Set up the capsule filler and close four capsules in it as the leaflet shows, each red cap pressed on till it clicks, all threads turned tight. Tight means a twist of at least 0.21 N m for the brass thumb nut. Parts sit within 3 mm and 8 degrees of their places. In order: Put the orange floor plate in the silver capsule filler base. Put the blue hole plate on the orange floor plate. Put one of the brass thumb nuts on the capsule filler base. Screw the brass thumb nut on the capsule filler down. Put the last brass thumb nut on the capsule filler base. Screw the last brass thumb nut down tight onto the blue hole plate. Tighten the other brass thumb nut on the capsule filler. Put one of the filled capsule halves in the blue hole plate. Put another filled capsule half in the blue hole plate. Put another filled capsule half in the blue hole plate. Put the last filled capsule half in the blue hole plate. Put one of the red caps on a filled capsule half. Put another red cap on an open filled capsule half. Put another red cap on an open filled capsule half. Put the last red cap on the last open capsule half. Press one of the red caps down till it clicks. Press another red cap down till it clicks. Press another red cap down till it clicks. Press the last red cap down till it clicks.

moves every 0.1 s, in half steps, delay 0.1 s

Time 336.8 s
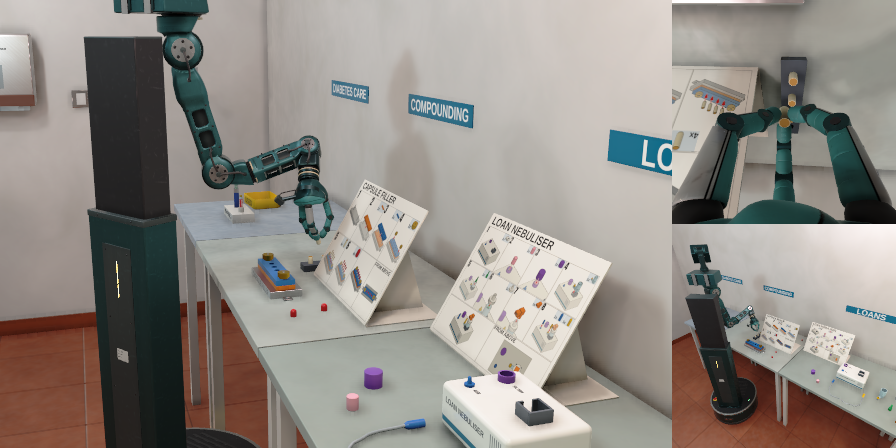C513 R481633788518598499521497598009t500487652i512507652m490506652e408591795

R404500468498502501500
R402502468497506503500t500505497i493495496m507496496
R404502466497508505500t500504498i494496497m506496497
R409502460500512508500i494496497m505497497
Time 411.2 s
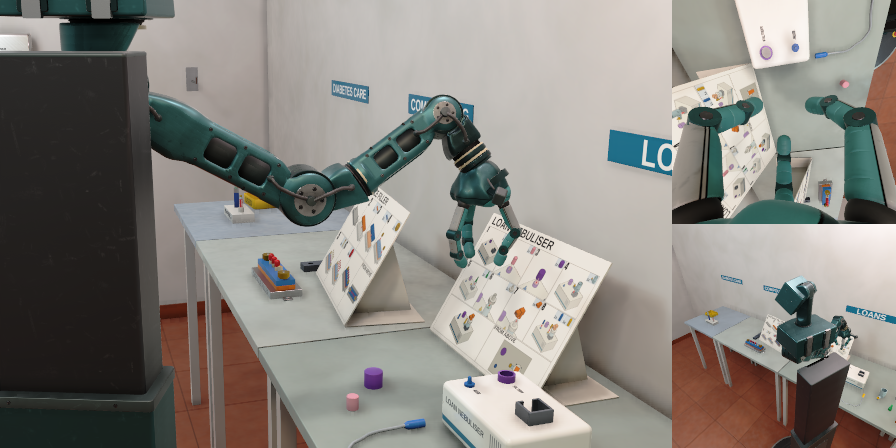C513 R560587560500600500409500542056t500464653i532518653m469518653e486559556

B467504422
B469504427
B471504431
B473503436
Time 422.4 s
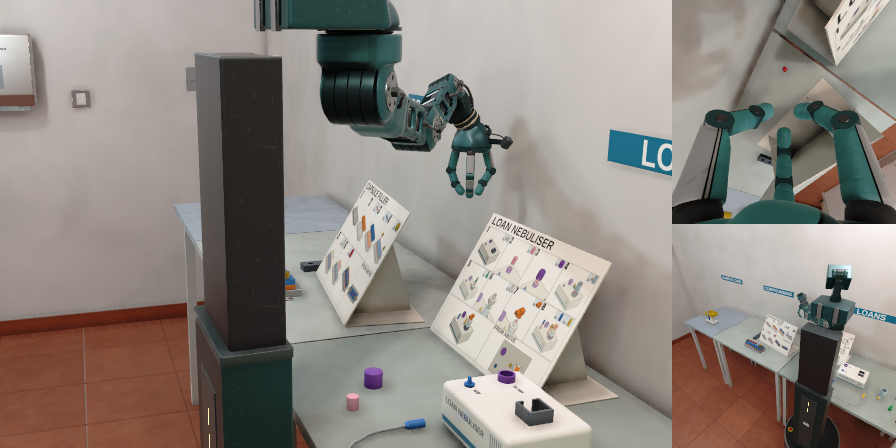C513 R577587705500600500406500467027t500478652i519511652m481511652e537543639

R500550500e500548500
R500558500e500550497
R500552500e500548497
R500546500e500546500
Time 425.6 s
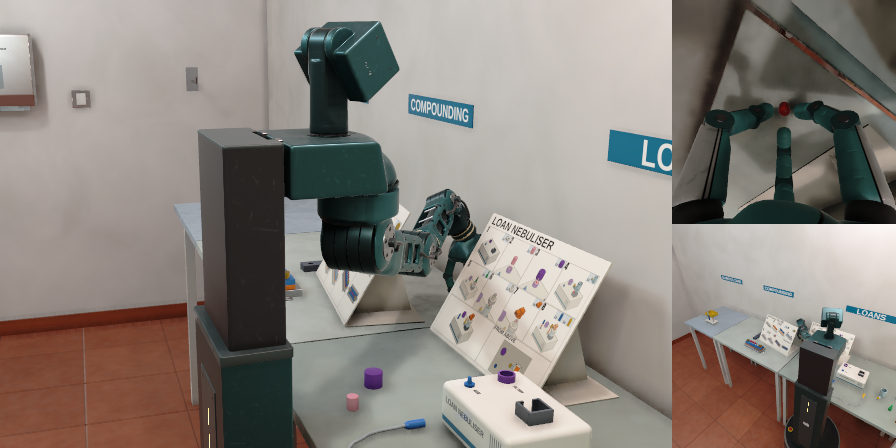C513 R577653705500600500406500466027t500478652i519511652m481511652e537605638

R499526499
R500514500
R500504500
hold
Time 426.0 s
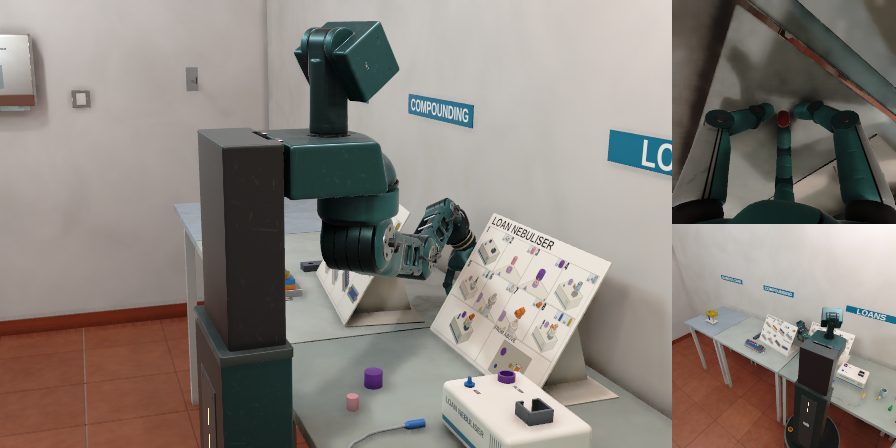C513 R577656704500600500406500466027t500478652i519511652m481511652e536606638

hold
Rt500502500i498499500m502499500
Rt500504500i496498500m504498500
Rt500504500
Rt500504500i496498500m504498500
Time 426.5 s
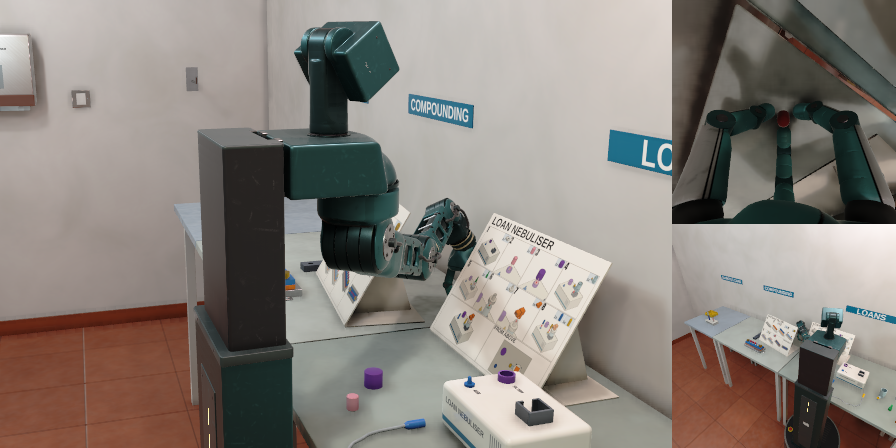C513 R577656704500600500406500466022t500480652i517510652m483510652e536606638

Rt500504500i496498500m504498500
Rt500504500i496498500m504498500
Rt500502499i498499499m503499499
Rt500505498i494496497m506496497
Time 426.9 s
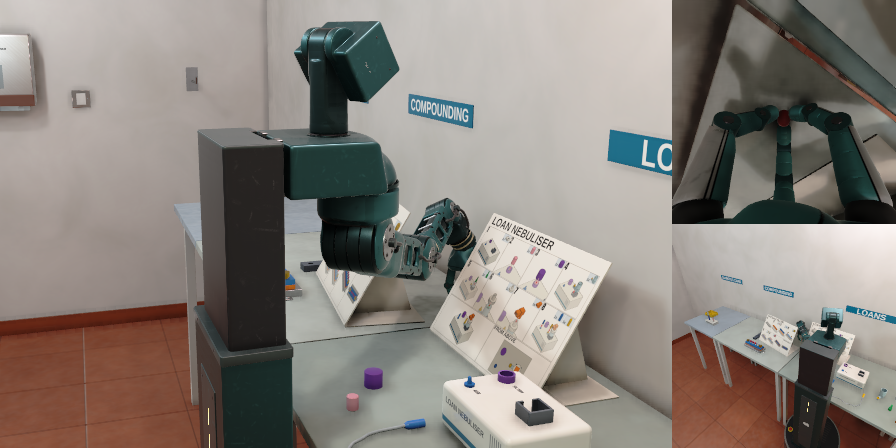C513 R577656704500600500406500466014t500485652i513508652m487508652e536606638

Rt500508496i490494494m510494494
hold
R500500500
R500494500
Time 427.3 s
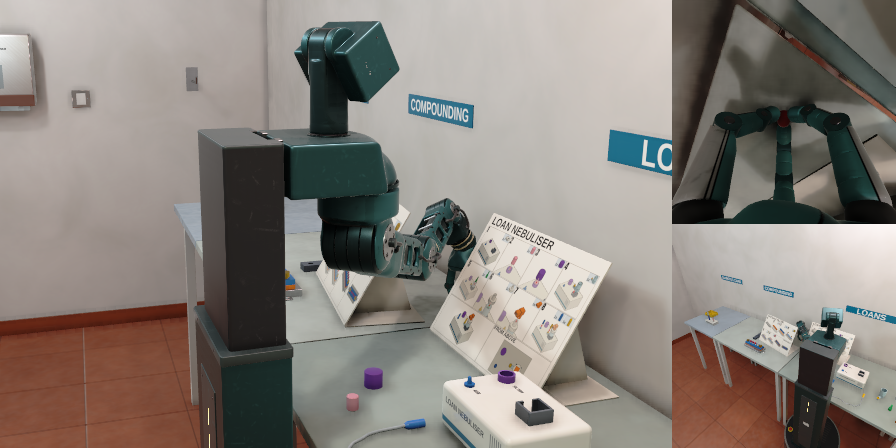C513 R577656704500600500406500466011t500486651i512507651m488507651e536606638

R500484500
R501472501
R500466500
R500460500
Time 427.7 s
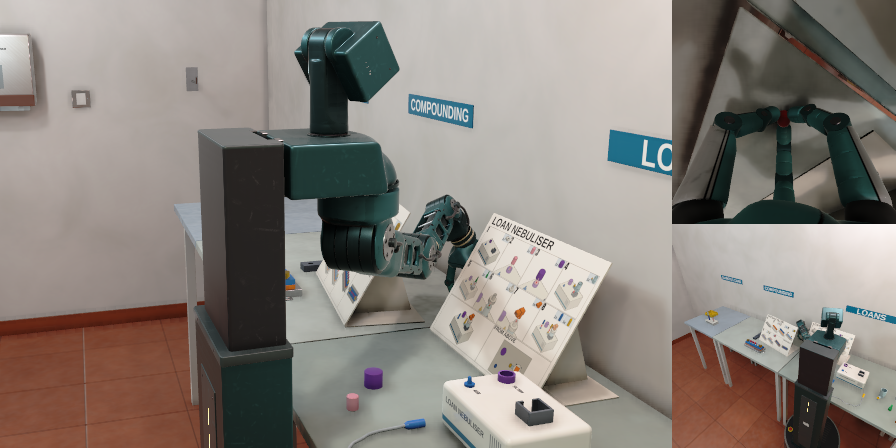C513 R577652705500600500406500466011t500486651i512507651m488507651e537605638

R500460500
R500474500
hold
hold
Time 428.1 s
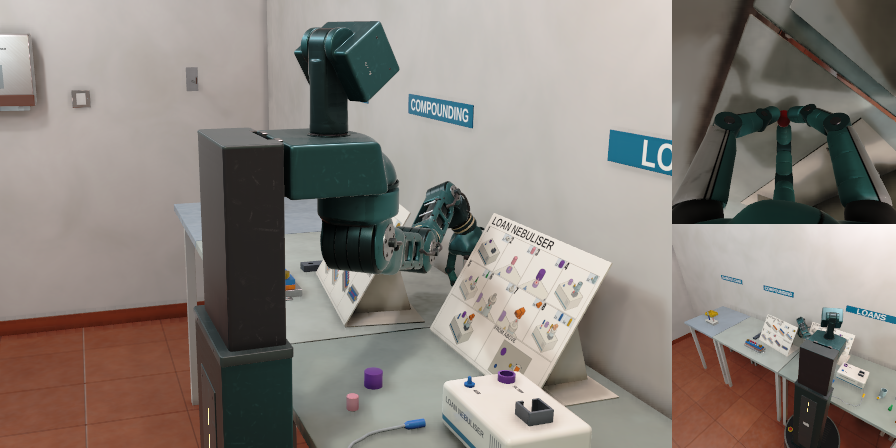C513 R577646705500600500406500466011t500486651i512507651m488507651e537603639

hold
hold
R500496500
R500488500e500488500
R500478500e500476500
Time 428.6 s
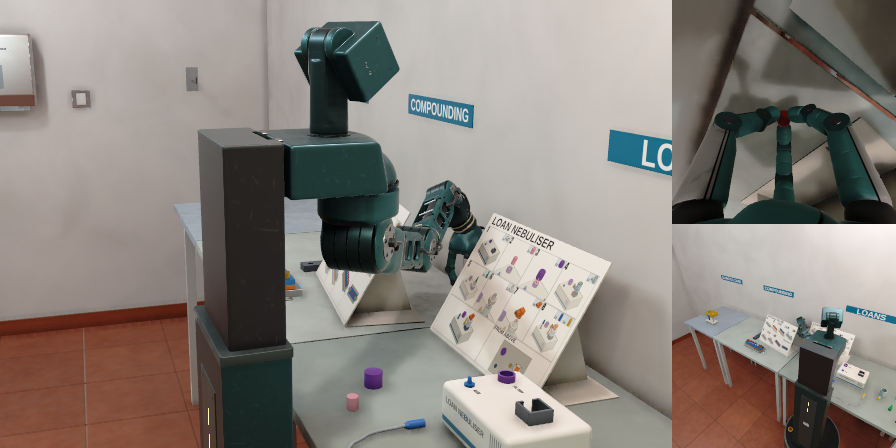C513 R577645705500600500406500466011t500486651i512507651m488507651e537602639

R500468500e500468500
R499462499e500464500
R499454499e500458500
R500448500e501452501
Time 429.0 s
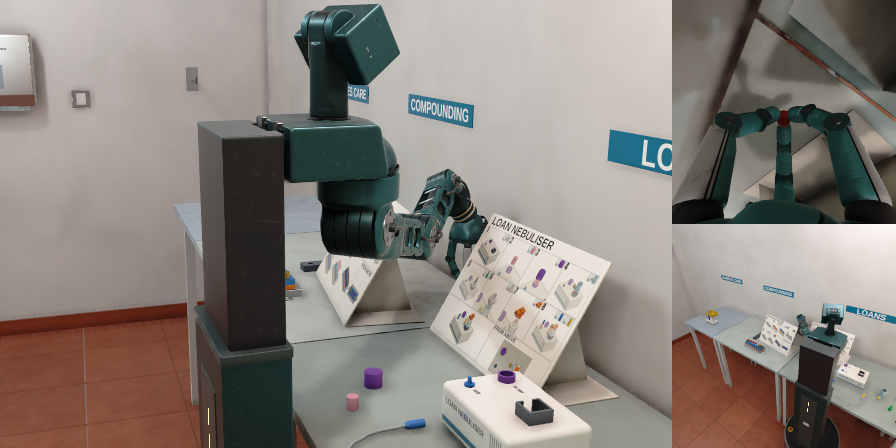C513 R577636705500600500406500466011t500486651i512507651m488507651e537594639

R500450500e501452501
R501454499e501454501
R500456500e501456499
R500458500e500456500
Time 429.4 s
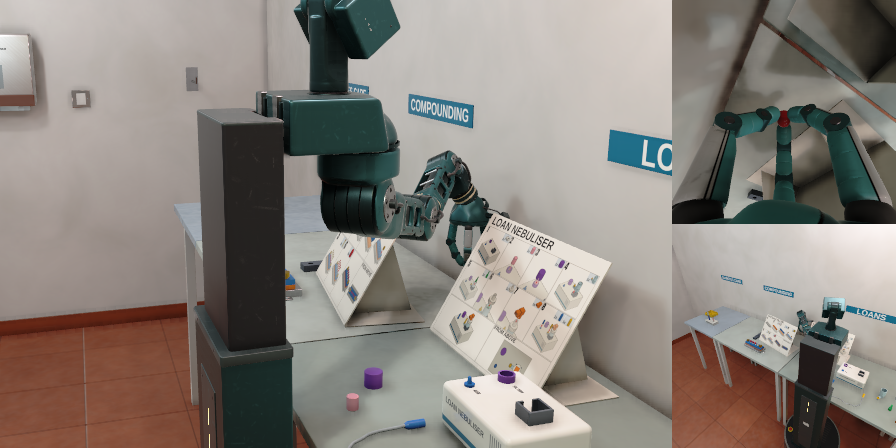C513 R577626705500600500406500466011t500486651i512507651m488507651e537584639

R500454500e500454500
R500454500e500454500
R500454500e500454500
R500454500e500456500
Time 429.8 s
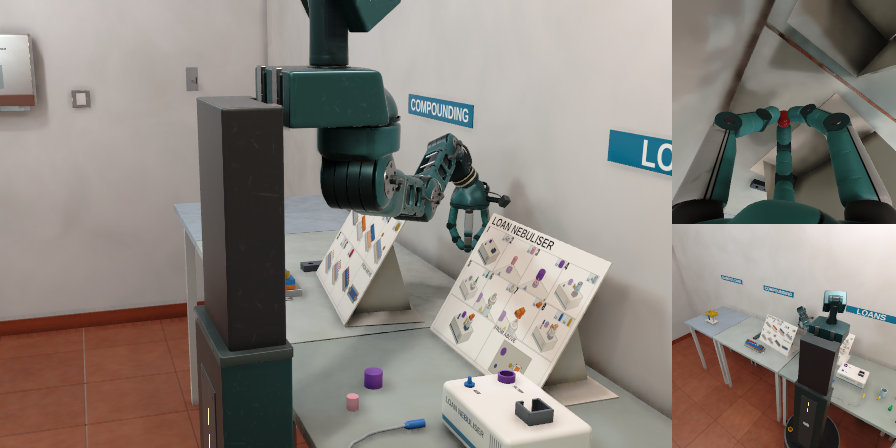C513 R577616705500600500406500466011t500486651i512507651m488507651e537574639

R500458500e500458500
R500458500e500458500
R501460499e500458500
R501458499e501458499
